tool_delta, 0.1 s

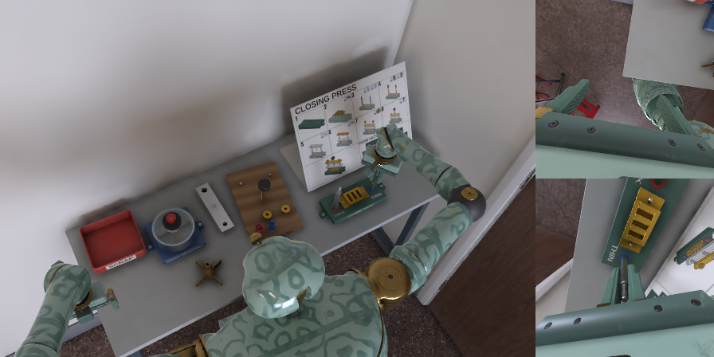R 385 1468 929, 0 100 0, -90 0 44, 12. L -381 1328 436, 0 100 0, 91 0 42, 110. Base. Camera 1559, 3 85 53, 100 -3 0

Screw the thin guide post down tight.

R500499499500500559488 L500500500 B500500500
